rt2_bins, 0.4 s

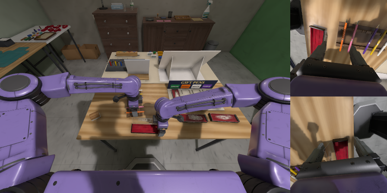R 346 -86 48, 0 0 -100, -100 -2 0, 94. L 437 60 96, 1 0 -100, 100 6 1, 75. Base. Head 0 52. Camera 125 0 612, 62 0 -78, 0 -100 0

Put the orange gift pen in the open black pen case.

0 128 128 128 128 128 128 0 134 137 114 129 130 129 52 128 128 128 128 128
